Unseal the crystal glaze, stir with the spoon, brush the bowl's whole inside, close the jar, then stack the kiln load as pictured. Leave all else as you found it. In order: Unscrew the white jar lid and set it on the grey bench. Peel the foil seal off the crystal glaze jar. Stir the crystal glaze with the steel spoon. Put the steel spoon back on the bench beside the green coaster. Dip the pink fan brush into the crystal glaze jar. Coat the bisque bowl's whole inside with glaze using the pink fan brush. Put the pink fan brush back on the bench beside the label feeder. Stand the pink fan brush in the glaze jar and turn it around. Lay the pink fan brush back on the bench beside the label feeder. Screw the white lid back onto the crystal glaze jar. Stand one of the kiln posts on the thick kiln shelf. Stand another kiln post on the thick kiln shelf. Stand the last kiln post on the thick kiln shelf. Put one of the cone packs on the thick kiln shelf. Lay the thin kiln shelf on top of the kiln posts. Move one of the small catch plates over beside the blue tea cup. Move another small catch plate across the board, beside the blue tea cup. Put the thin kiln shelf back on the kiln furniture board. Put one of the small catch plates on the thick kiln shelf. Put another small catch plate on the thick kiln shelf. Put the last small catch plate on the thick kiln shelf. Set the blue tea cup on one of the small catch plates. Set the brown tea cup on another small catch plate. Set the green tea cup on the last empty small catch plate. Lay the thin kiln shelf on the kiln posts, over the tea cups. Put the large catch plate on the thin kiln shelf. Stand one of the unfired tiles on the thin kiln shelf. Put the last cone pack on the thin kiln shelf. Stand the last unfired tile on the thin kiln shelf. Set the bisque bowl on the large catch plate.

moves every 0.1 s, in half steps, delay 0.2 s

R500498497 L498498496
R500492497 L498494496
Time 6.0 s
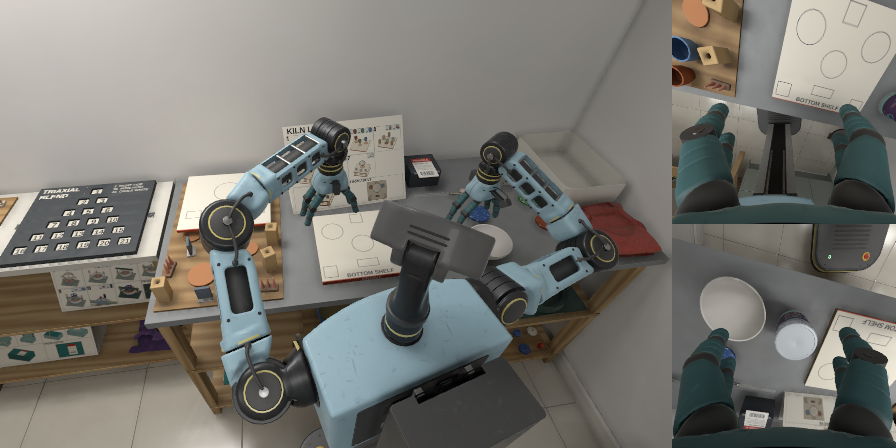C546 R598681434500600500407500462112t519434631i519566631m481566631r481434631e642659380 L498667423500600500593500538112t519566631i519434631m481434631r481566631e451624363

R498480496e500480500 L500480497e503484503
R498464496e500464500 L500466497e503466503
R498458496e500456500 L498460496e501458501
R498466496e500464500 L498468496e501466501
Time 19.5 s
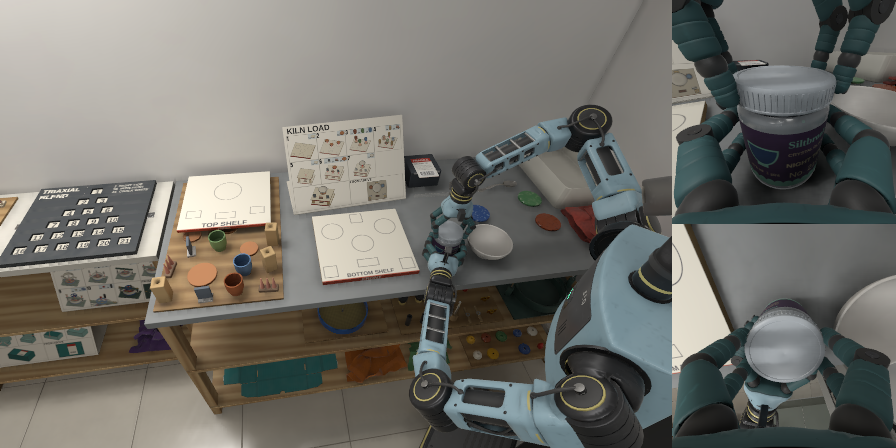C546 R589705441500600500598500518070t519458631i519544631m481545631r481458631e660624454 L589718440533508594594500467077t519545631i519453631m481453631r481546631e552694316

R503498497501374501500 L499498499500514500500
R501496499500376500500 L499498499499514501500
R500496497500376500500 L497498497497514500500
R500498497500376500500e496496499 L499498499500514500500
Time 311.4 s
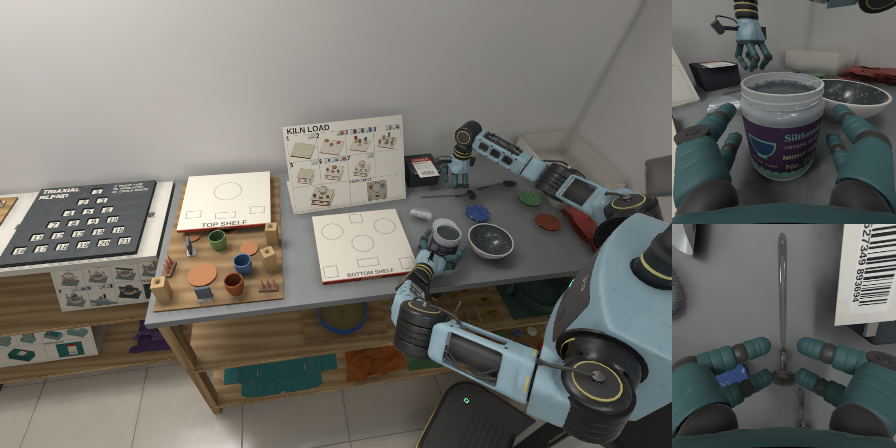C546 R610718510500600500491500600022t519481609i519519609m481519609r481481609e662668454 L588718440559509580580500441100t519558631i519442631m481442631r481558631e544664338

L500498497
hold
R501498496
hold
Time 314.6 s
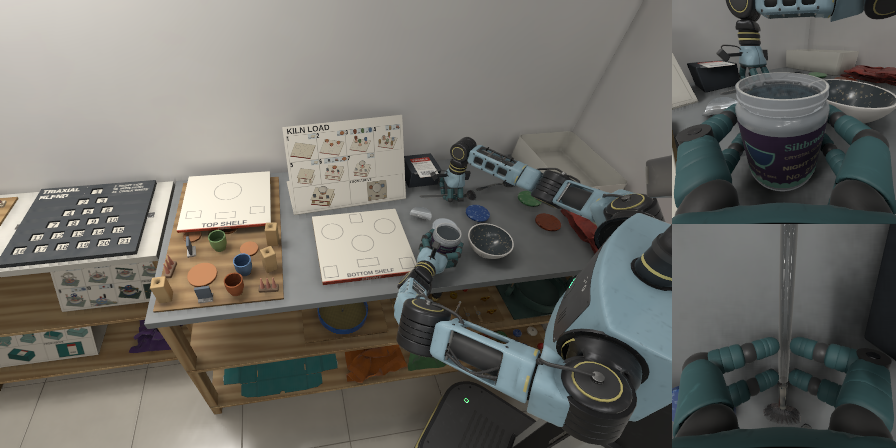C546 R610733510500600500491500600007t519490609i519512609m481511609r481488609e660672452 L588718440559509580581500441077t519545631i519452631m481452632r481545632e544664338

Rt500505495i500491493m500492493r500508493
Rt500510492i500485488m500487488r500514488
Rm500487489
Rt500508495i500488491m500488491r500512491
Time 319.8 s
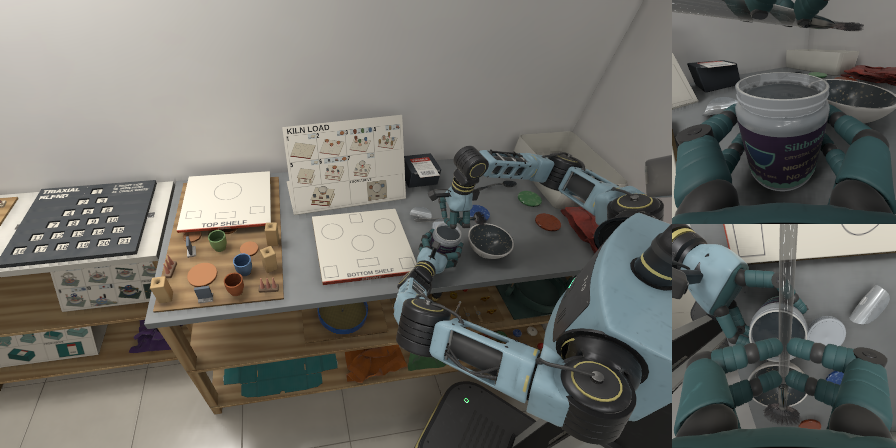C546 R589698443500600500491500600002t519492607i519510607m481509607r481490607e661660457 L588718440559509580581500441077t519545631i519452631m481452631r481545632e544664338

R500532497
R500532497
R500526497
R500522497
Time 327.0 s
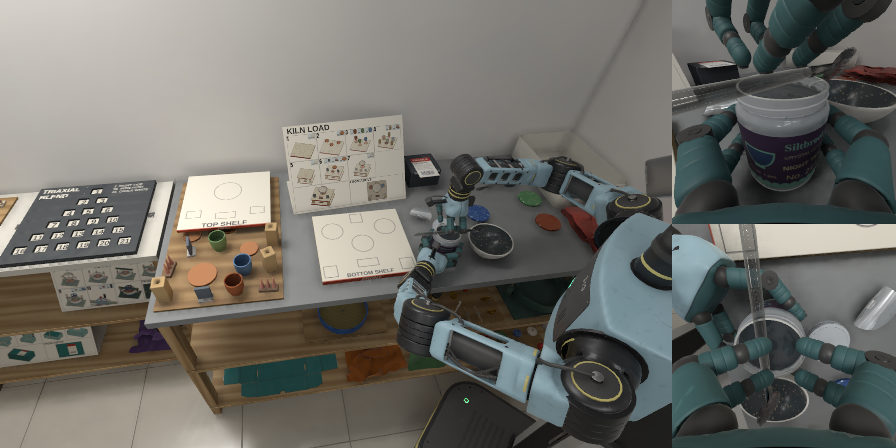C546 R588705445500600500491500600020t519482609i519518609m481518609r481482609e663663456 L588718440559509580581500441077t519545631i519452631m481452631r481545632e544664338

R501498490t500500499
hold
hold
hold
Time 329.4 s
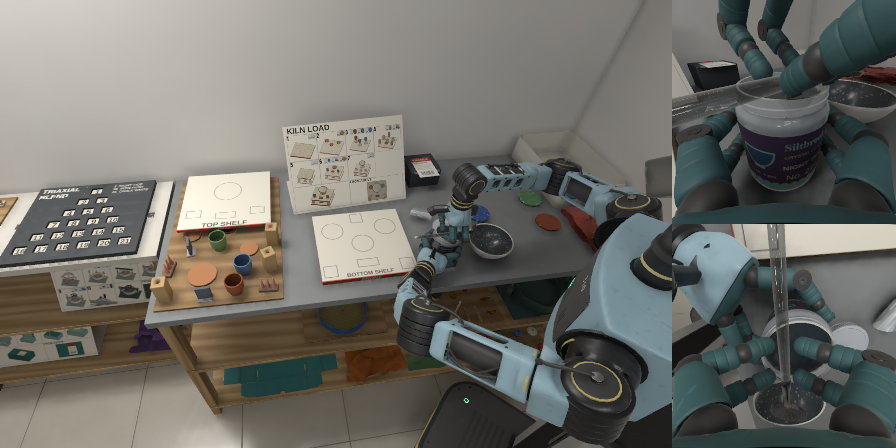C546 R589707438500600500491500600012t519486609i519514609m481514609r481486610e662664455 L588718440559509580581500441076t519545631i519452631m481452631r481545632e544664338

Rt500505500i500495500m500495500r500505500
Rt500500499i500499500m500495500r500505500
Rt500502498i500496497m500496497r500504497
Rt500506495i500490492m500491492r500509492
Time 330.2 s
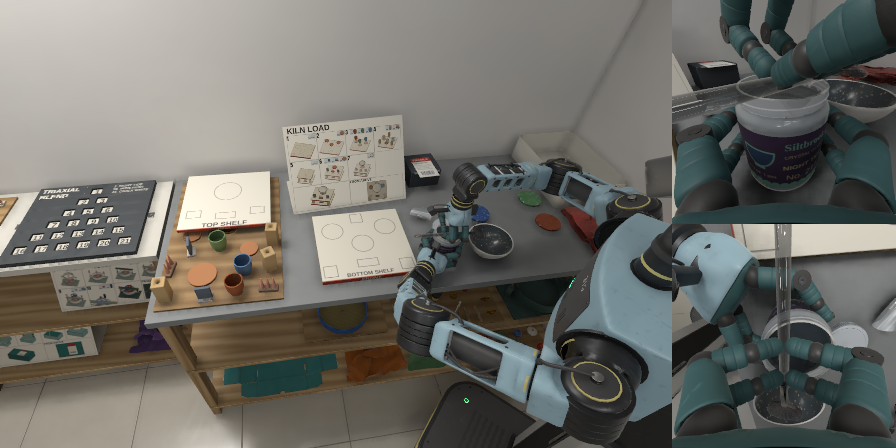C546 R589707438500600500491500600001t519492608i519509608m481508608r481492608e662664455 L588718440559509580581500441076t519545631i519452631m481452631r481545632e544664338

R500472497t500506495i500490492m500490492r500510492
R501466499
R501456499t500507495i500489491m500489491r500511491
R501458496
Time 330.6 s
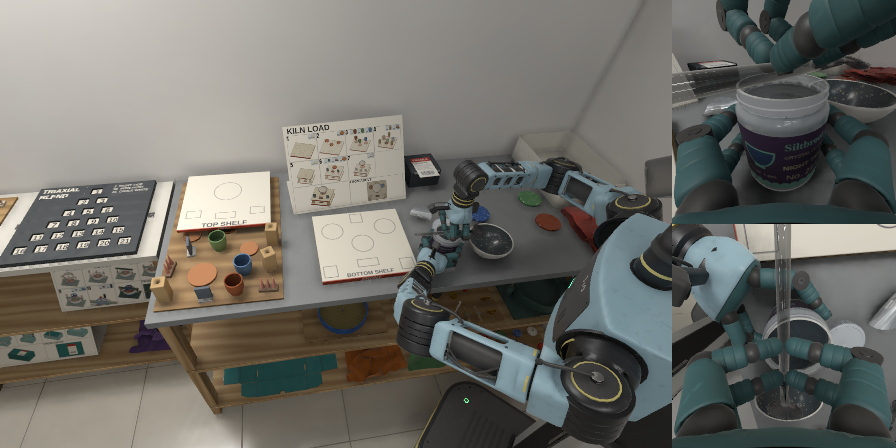C546 R589703438500600500491500600001t519492608i519508608m481508608r481492608e661663456 L588718440559509580581500441076t519545631i519452631m481452631r481545632e544664338

R500472497t500508494i500488490m500488490r500512490
hold
Ri500487489m500487489r500513489
Rt500509493i500487488m500486488r500514488
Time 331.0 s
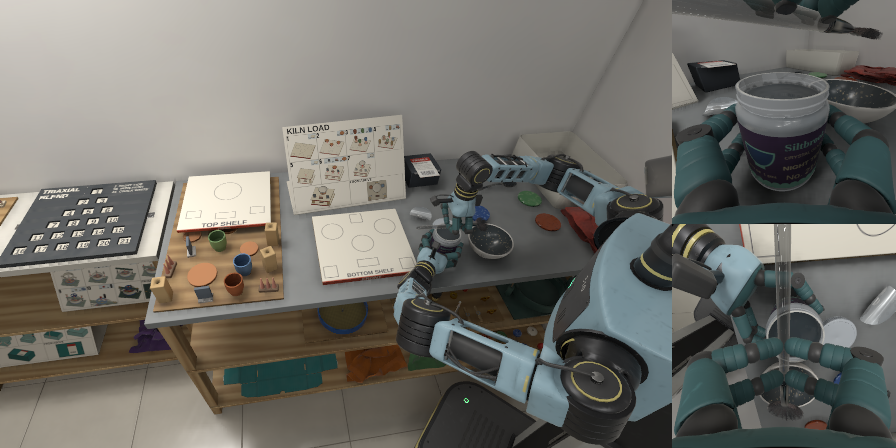C546 R589697438500600500491500600000t519492608i519508608m481508608r481492608e660661456 L588718440559509580581500441076t519545631i519452631m481452631r481545632e544664338

hold
R500502500
R498510509
R498518514
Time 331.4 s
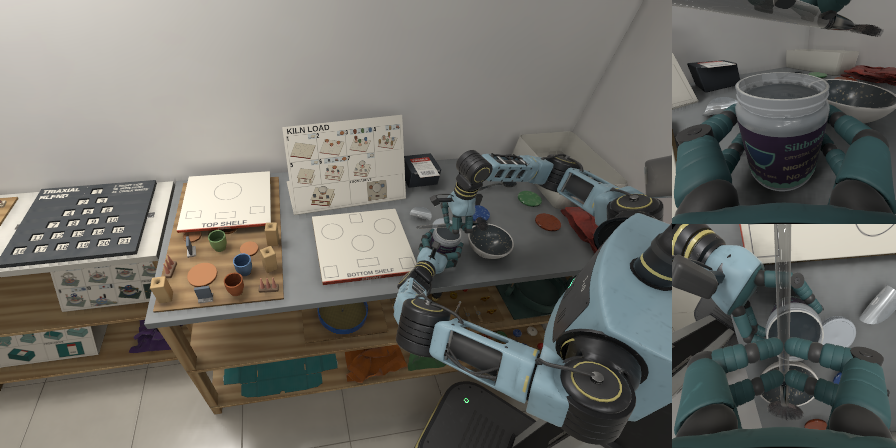C546 R589697438500600500491500600000t519492608i519508608m481508608r481492608e660661456 L588718440559509580581500441076t519545631i519452631m481452631r481545632e544664338

R497522516
R498522511
R497520506
R499520501
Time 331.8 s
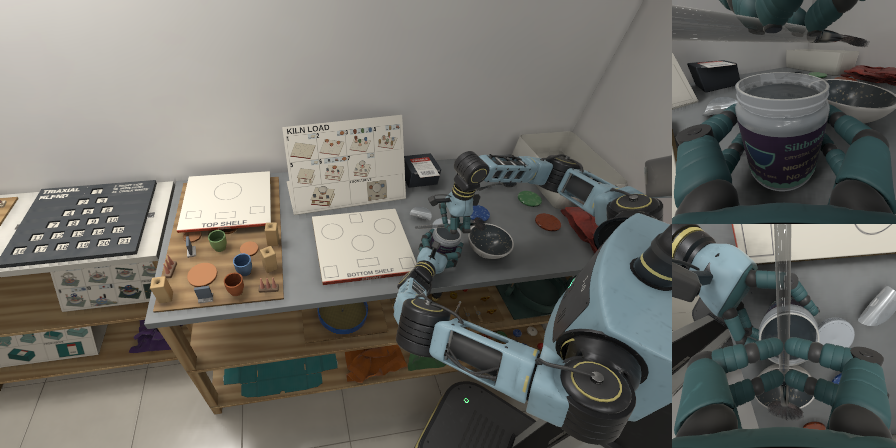C546 R588701440500600500491500600000t519492608i519508608m481508608r481492608e661662456 L588718440559509580581500441076t519545631i519452631m481452631r481545632e544664338

R499518499
R500518497
R501516499
R501514499
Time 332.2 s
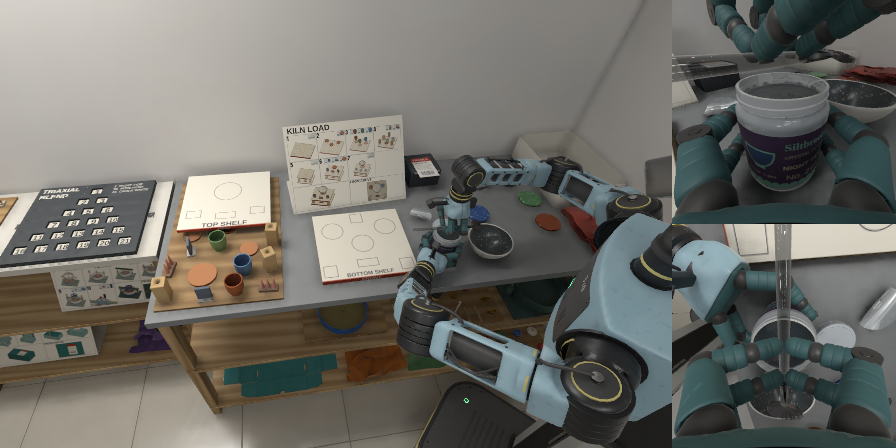C546 R588705441500600500491500600000t519492608i519508608m481508608r481492608e662663456 L588718440559509580581500441076t519545631i519452631m481452631r481545632e544664338

hold
hold
hold
Rt500507495i500489491m500489491r500511491
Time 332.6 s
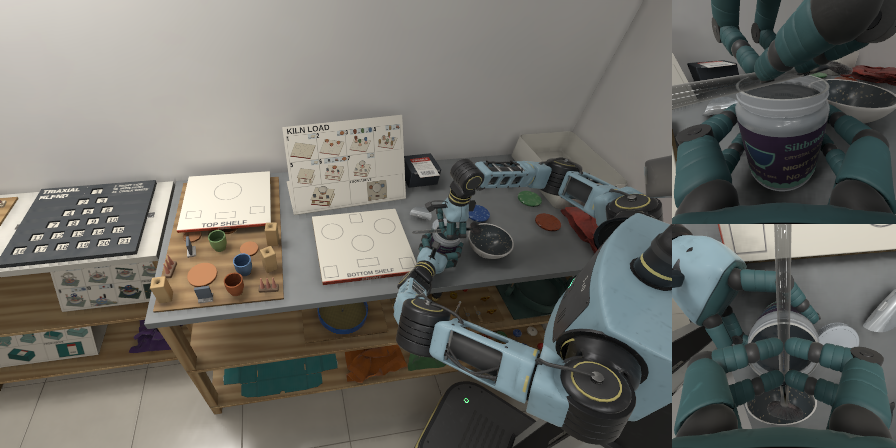C546 R588707441500600500491500600000t519492608i519508608m481508608r481492608e662664456 L588718440559509580581500441076t519545631i519452631m481452631r481545632e544664338

Rt500502498i500496497m500496497r500504497
Rt500499500i500501500m500501500r500499500
Rt500497500i500504500m500504500r500496500
Rt500494500i500506500m500506500r500494500
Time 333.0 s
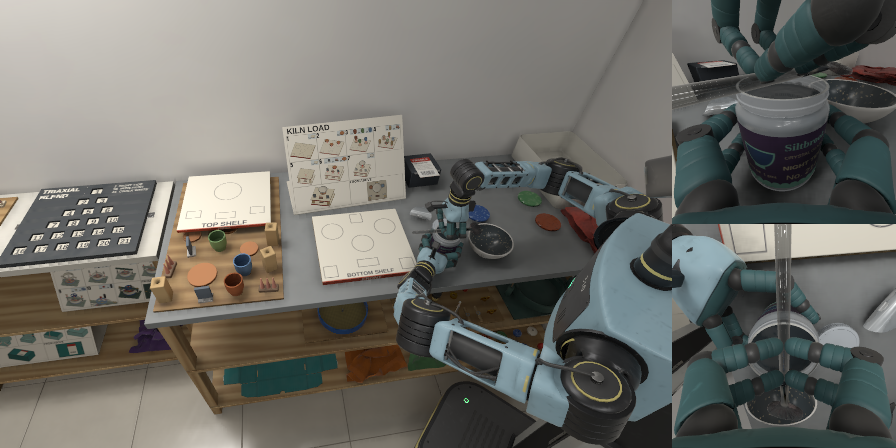C546 R588707441500600500491500600001t519492608i519509608m481508608r481492608e662664456 L588718440559509580581500441076t519545631i519452631m481452631r481545632e544664338

Rt500491501i500510501m500509501r500491501
Ri500507501
hold
hold
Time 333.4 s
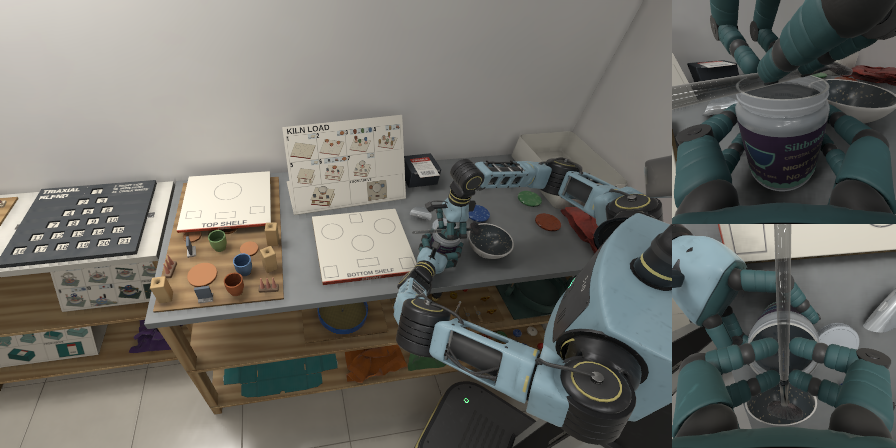C546 R588707441500600500491500600014t519485608i519515609m481515609r481485609e662664456 L588718440559509580581500441076t519545631i519452631m481452631r481545632e544664338

R501502496
R501506496
R500510497
R500510497
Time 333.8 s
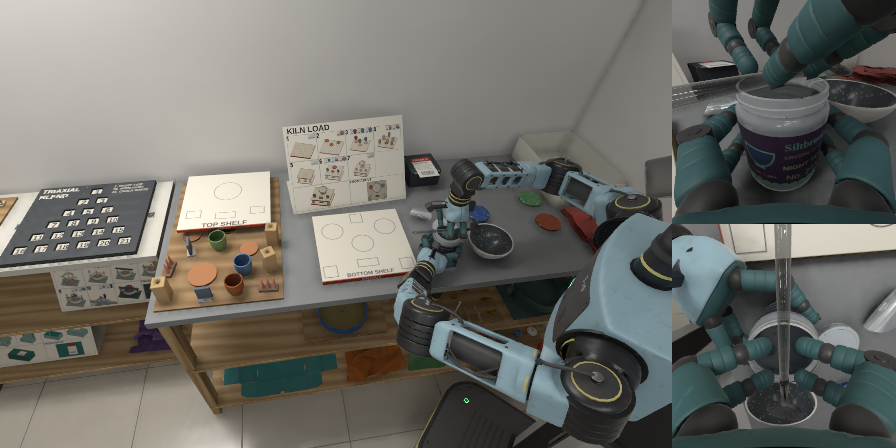C546 R588707441500600500491500600020t519482609i519518609m481518609r481482609e662664455 L588718440559509580581500441076t519545631i519452631m481452631r481545632e544664338

hold
hold
hold
Rt500505500i500495500m500495500r500505500
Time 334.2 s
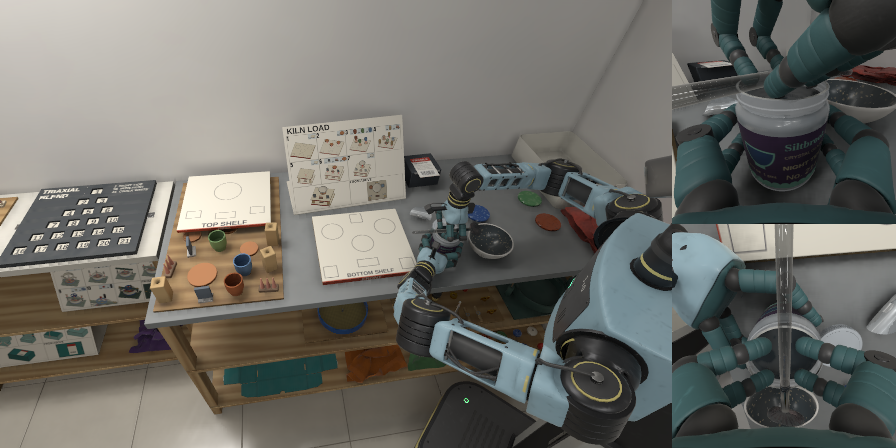C546 R588709441500600500491500600020t519482609i519518609m481518609r481482609e662664455 L588718440559509580581500441076t519545631i519452631m481452631r481545632e544664338

hold
Ri500495500m500495500r500505500
Rt500505500i500495500m500495500r500505500
Rt500505500i500495500m500495500r500505500
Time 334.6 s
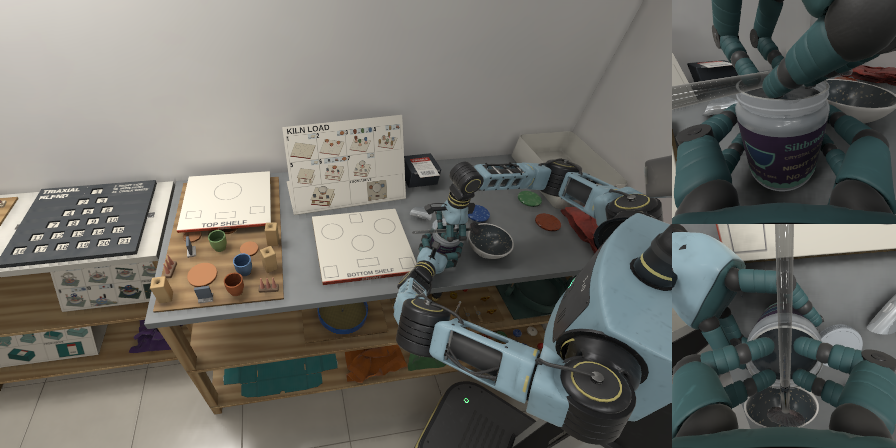C546 R588709441500600500491500600012t519486609i519514609m481514609r481486609e662664455 L588718440559509580581500441076t519545631i519452631m481452631r481545632e544664338

Ri500495500m500495500r500505500
Rt500500499i500498498m500498498r500502498
Rt500503497i500494495m500494495r500506495
Rt500505494i500490491m500490491r500509491
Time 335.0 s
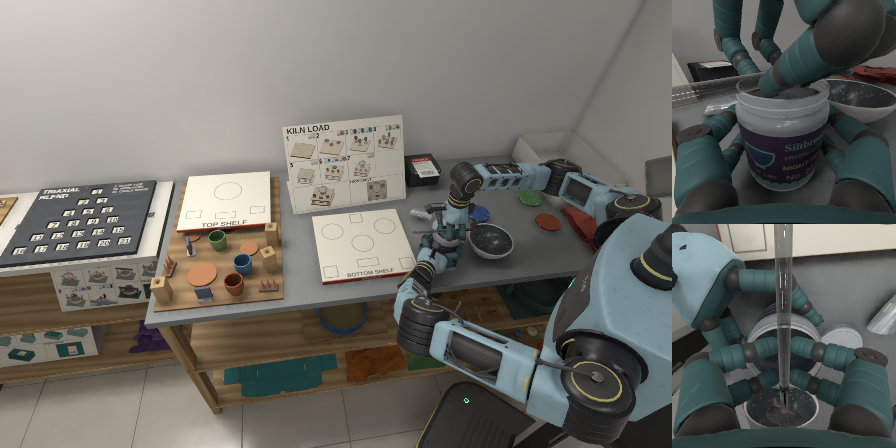C546 R588709441500600500491500600006t519489610i519512610m481511610r481489610e662664455 L588718440559509580581500441076t519545631i519452631m481452631r481545632e544664338

Rt500506495r500510492
R501496499i500491493
R501488499t500505497m500491494r500509494
R500478497
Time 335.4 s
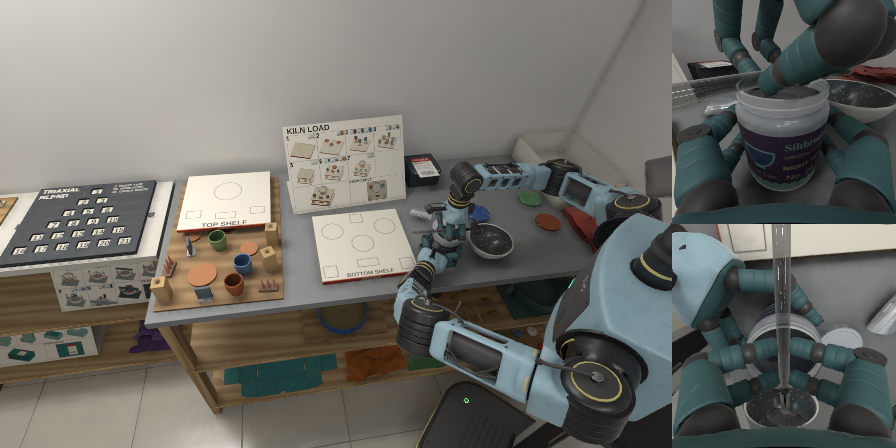C546 R588709441500600500491500600004t519490607i519510608m481510608r481490608e662664455 L588718440559509580581500441076t519545631i519452631m481452631r481545632e544664338

R500468497
R500458497
R500448497
R500444497
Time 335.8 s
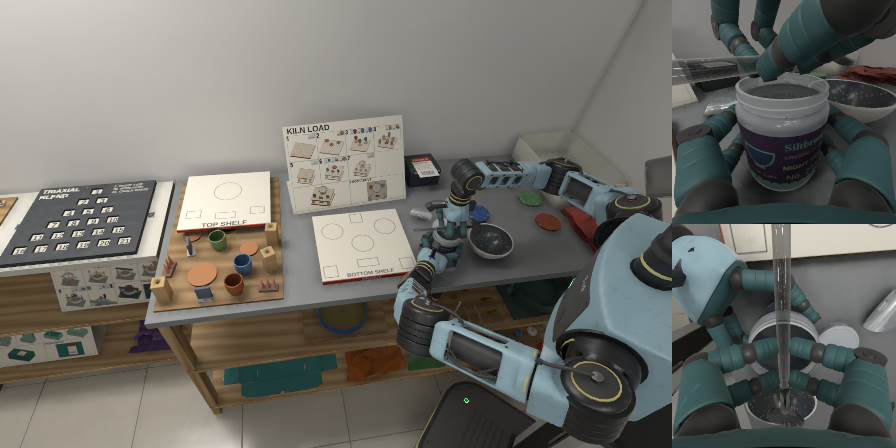C546 R588704441500600500491500600005t519490607i519510608m481510608r481490608e662663456 L588718440559509580581500441076t519545631i519452631m481452631r481545632e544664338

R500458497
hold
hold
hold
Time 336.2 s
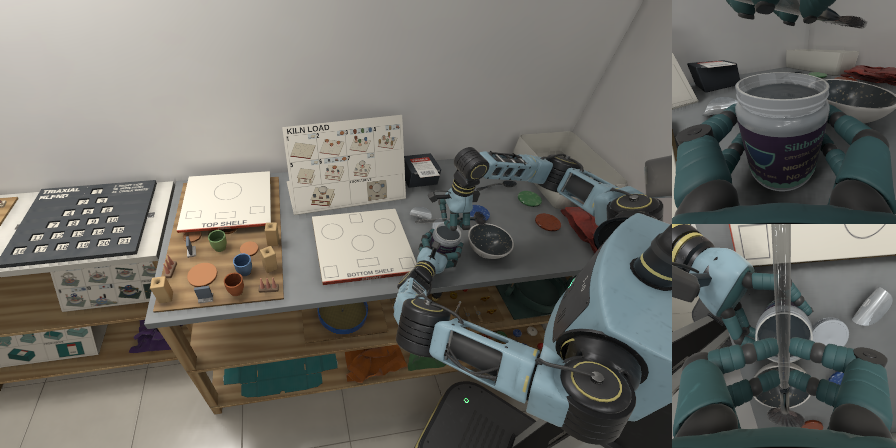C546 R588697441500600500491500600005t519490607i519510608m481510608r481490608e660661456 L588718440559509580581500441076t519545631i519452631m481452631r481545632e544664338

hold
R513492536
R524486575e536476508
R533486604
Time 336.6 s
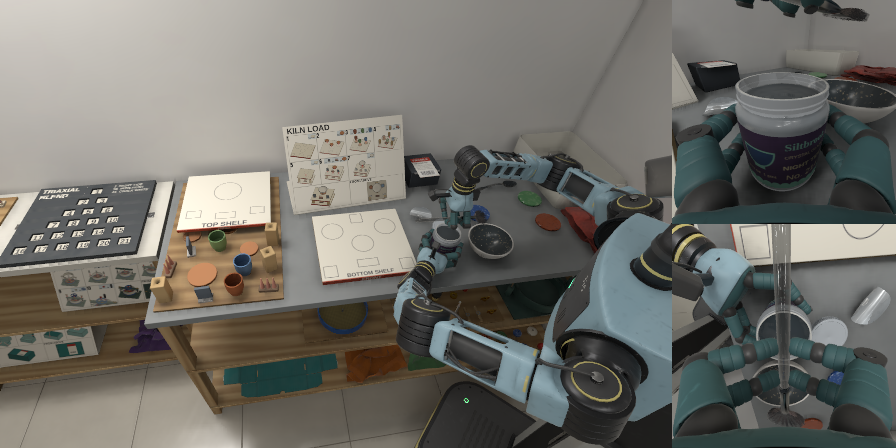C546 R588696442500600500491500600005t519490607i519510608m481510608r481490608e661661456 L588718440559509580581500441076t519545631i519452631m481452631r481545632e544664338

R536492610500498500500
R536498613
R534502611
R536508610
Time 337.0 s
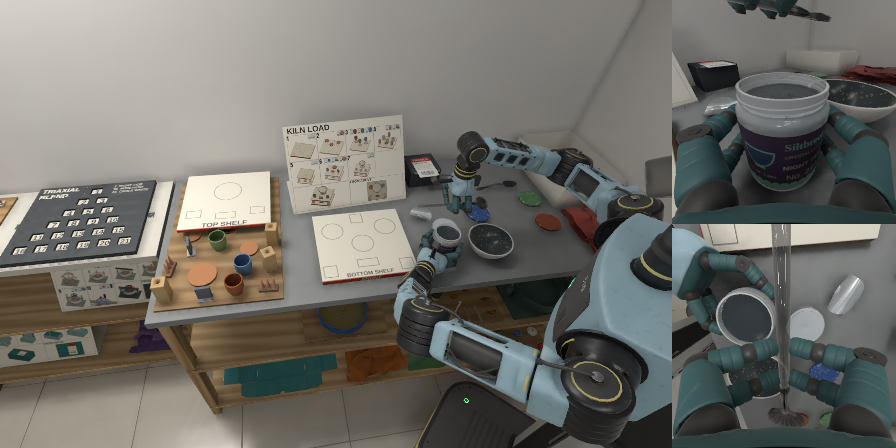C546 R594695463500600499490501599005t519490607i519510608m481510608r481490608e669656458 L588718440559509580581500441076t519545631i519452631m481452631r481545632e544664338

R536512610
R536518610
R534522609
R534532606
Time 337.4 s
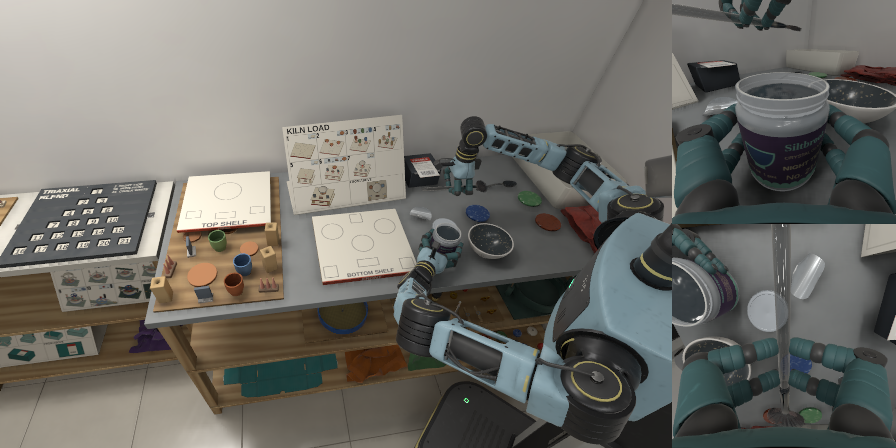C546 R600696481500600499490501599005t519490607i519510608m481510608r481490608e672655458 L588718440559509580581500441076t519545631i519452631m481452631r481545632e544664338

R532540602
R529556593
R526570582
R519590554
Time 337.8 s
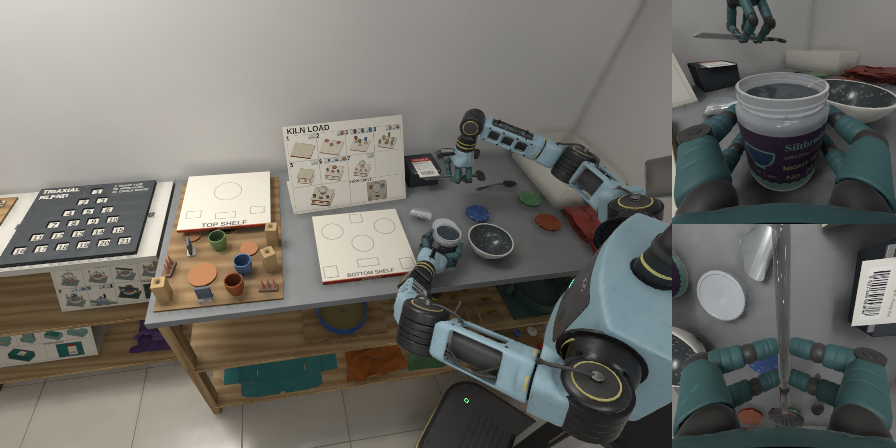C546 R606703501500600498490502599004t519490607i519510608m481510608r481490608e668656458 L588718440559509580581500441076t519545631i519452631m481452631r481545632e544664338

R510602528
R503596508e484524491
R501582499
R498558496
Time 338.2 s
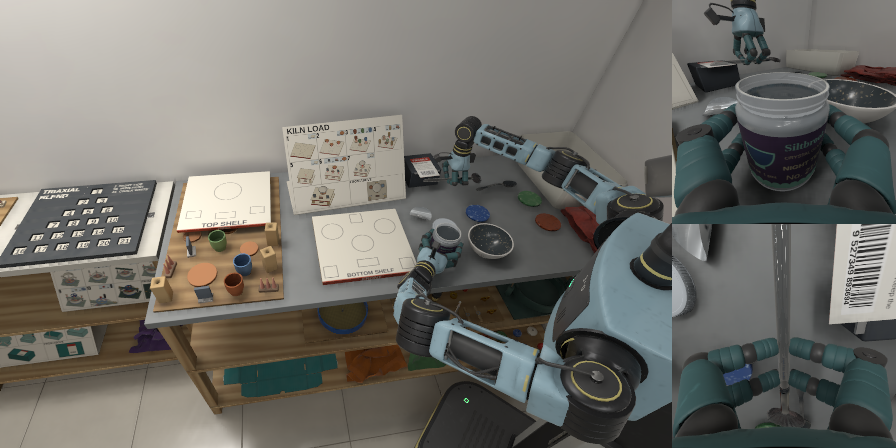C546 R609719510500600498490502599004t519490607i519510608m481510608r481490608e663660457 L588718440559509580581500441076t519545631i519452631m481452631r481545632e544664338

R500542494
R498530496
R501526496
R500516497
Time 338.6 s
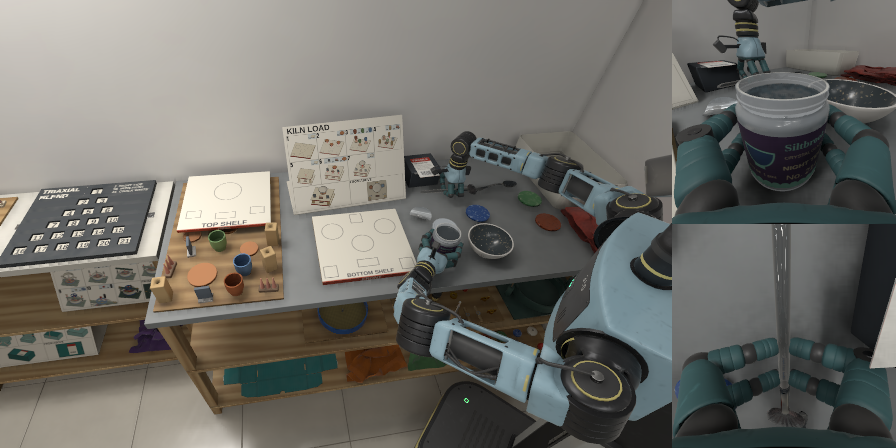C546 R609730511500600499490501599004t519490607i519510608m481510608r481490608e662663456 L588718440559509580581500441076t519545631i519452631m481452631r481545632e544664338

hold
hold
hold
Rt500504498i500493496m500493495r500507495
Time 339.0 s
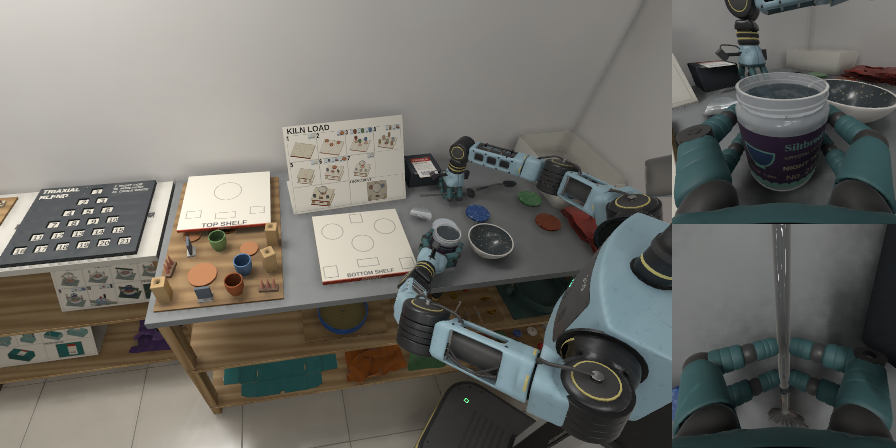C546 R609733511500600500490500599004t519490607i519510608m481510608r481490608e661664455 L588718440559509580581500441076t519545631i519452631m481452631r481545632e544664338

Rt500501500i500498499m500498499r500502499
Rt500499500i500501500m500501500r500499500
Rt500497500i500503500m500503500r500497500
Rt500495499i500505499m500505499r500495499
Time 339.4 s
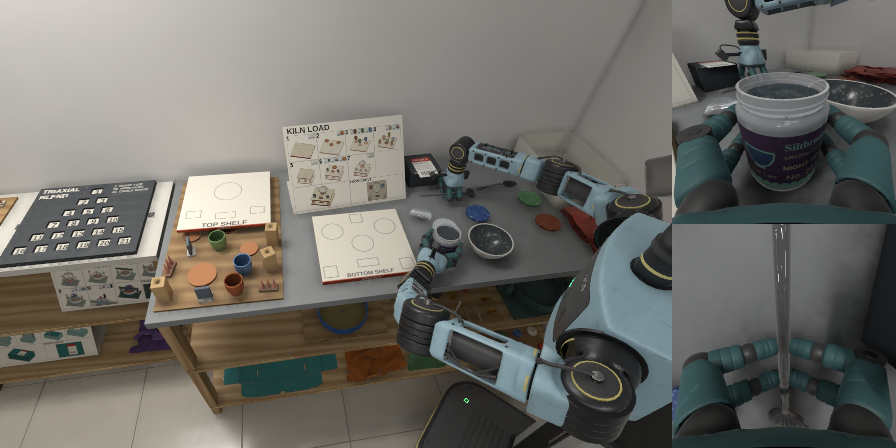C546 R609733511500600500490500599006t519489608i519511609m481511609r481489608e661664455 L588718440559509580581500441076t519545631i519452631m481452631r481545632e544664338

Rt500492500i500508500m500508500r500492500
Rt500494500i500506500m500506500
Rt500497501i500504501m500504501r500496501
R501496496
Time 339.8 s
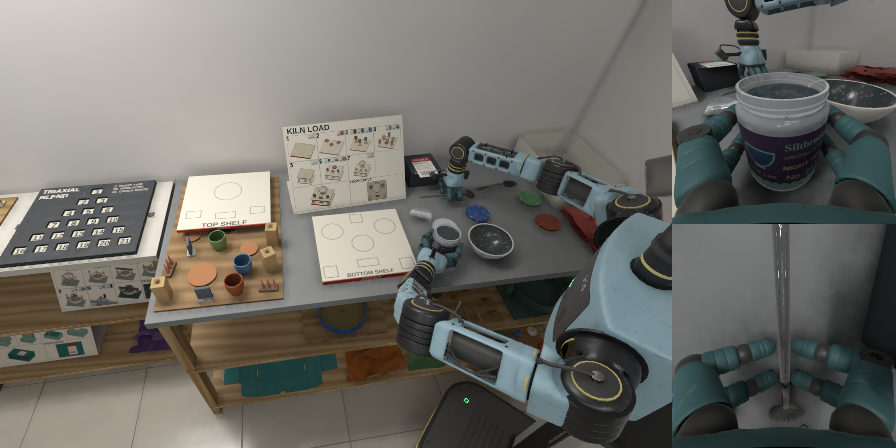C546 R609733511500600500490500599018t519483608i519517608m481517608r481483608e661664455 L588718440559509580581500441076t519545631i519452631m481452631r481545632e544664338

R501488496t500500501
R501478496
R500460497
R501446499
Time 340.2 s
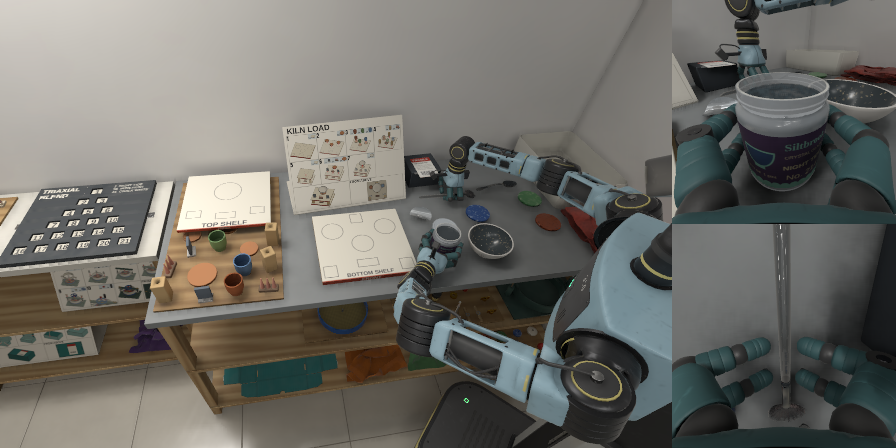C546 R609732510500600500490500599022t519481609i519519609m481519609r481481609e662663456 L588718440559509580581500441076t519545631i519452631m481452631r481545632e544664338

R500430497
R501424496
R500440497
R501470496
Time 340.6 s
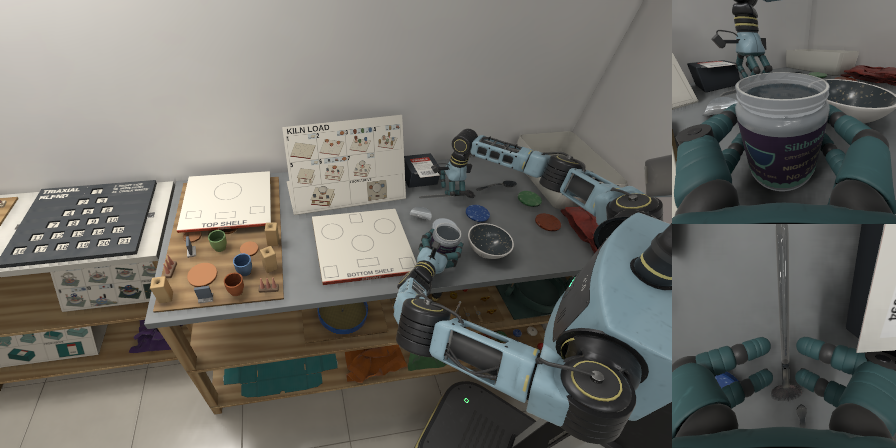C546 R609722511500600500490500600022t519481609i519519609m481519609r481481609e664660457 L588718440559509580581500441076t519545631i519452631m481452631r481545632e544664338

hold
hold
hold
R500470497t500491503i500509503m500509503r500491503
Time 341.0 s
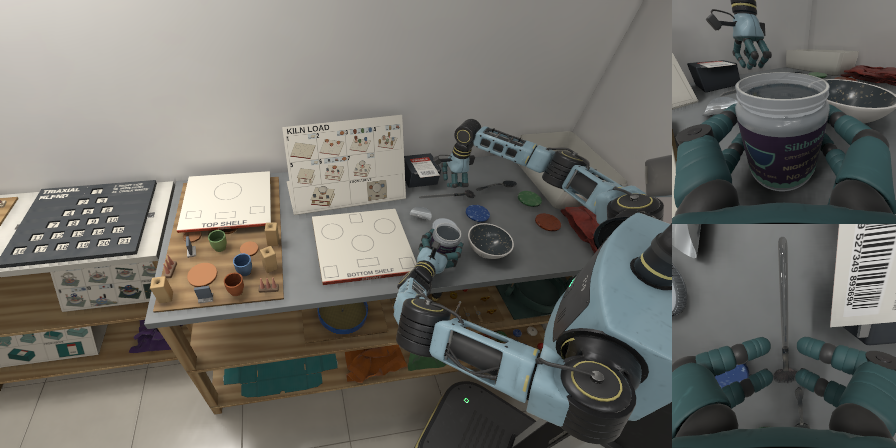C546 R609717510500600500490500599022t519481609i519519609m481519609r481481609e665659457 L588718440559509580581500441076t519545631i519452631m481452631r481545632e544664338

R500442494500496500500t500480515i500523518m500522518r500478518
R498428485500482500500t500469521i500528521m500528521r500472521
R494436473500464500500t500476517
R491458465500442500500t500487508
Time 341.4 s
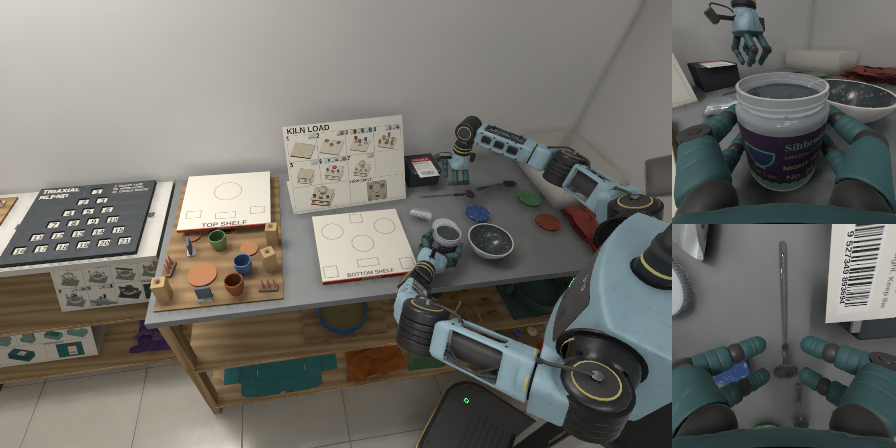C546 R609710510500600500488500599047t519468618i519531619m481531619r481469619e666656458 L588718440559509580581500441076t519545631i519452631m481452631r481545632e544664338

R491476462500424500500t500494502i500509503m500509503r500491503
R491488462500412500500
R492494464499410499500e507494501
R491496462499410499500r500498500e507492501
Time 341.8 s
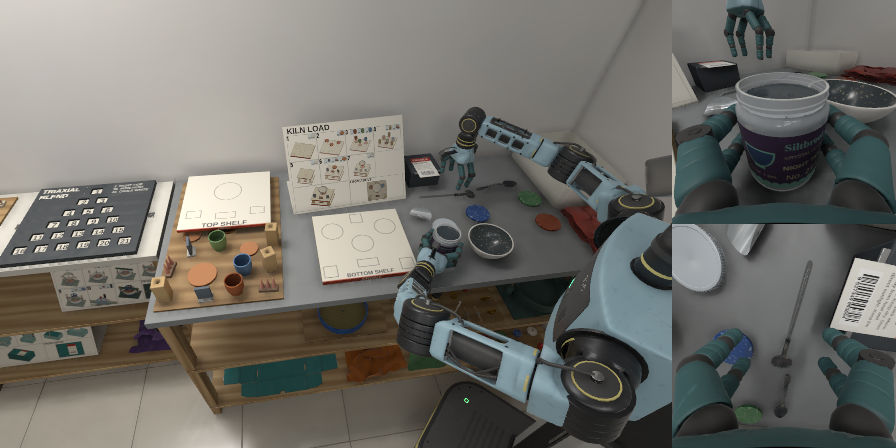C546 R607703505500600501452499588086t519448631i519550631m481550631r481450631e669655458 L588718440559509580581500441076t519545631i519452631m481452631r481545632e544664338

R491496462499410499500
R491496462500408500500
R491496462500408500500
R491498462500410500500
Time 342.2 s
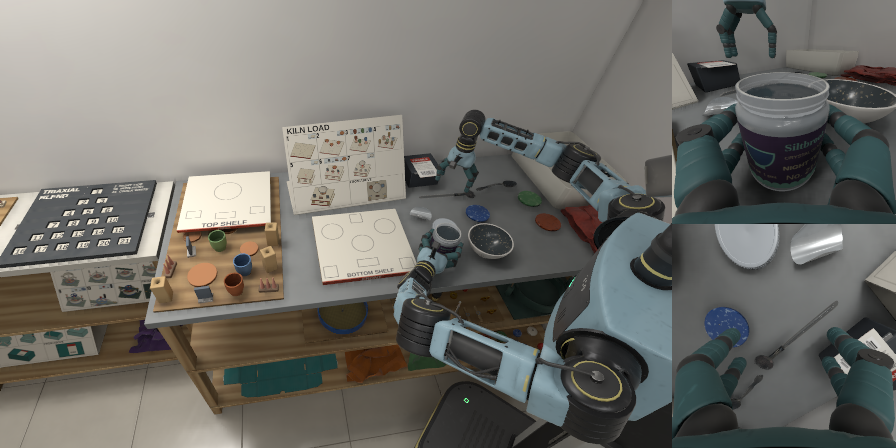C546 R606703498500600500412500548090t519447631i519553631m481553631r481447631e671654458 L588718440559509580581500441076t519545631i519452631m481452631r481545632e544664338

R491498462499410499500
R491498462499410499500
R491498462499410499500
R492498464500410500500
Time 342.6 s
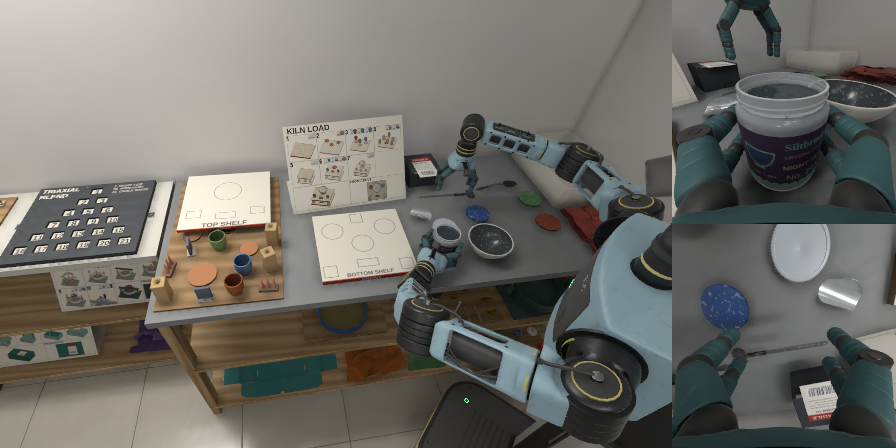C546 R604703492500600501400500492090t519447631i519553631m481553631r481447631e673654458 L588718440559509580581500441076t519545631i519452631m481452631r481545632e544664338

R492500464500410500500
R491500462500410500500
R490502464499408499500
R490502464499408499500e500496500
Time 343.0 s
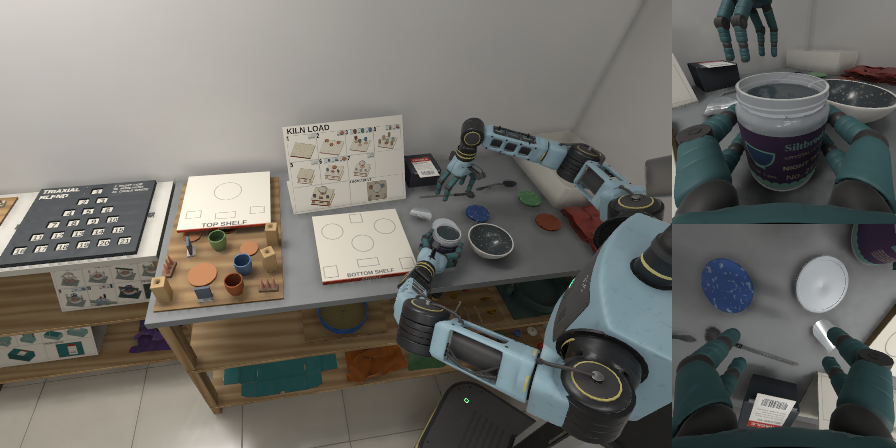C546 R602703485500600501425501433090t519447631i519553631m481553631r481447631e674654458 L588718440559509580581500441076t519545631i519452631m481452631r481545632e544664338

R490502464499410499500
R491500462500410500500
R491502462499410501500
R491504462499410501500
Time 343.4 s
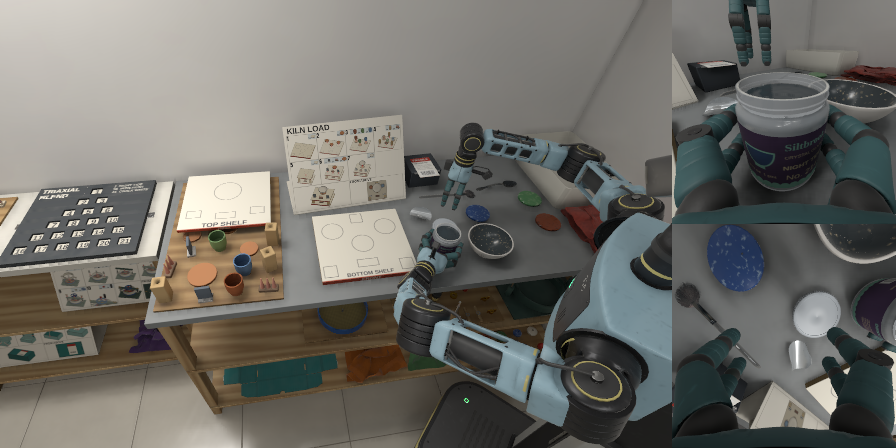C546 R600703479500600501474501403090t519447631i519553631m481553631r481447631e674654458 L588718440559509580581500441076t519545631i519452631m481452631r481545632e544664338

R492506464500410500500
R492506464500408500500
R492508464500410500500
R489514461500412500500
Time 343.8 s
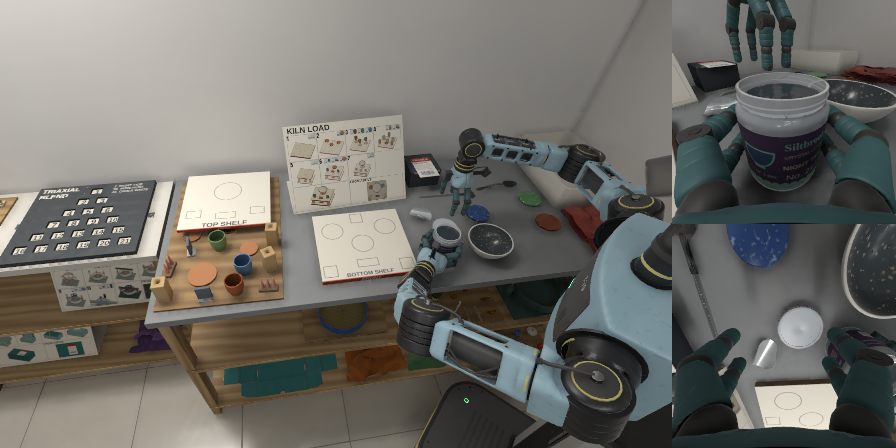C546 R599705472500600500531500405090t519447631i519553631m481553631r481447631e674655457 L588718440559509580581500441076t519545631i519452631m481452631r481545632e544664338

R488518460500420500500
R493514469500446500500
R496506483500474500500
hold
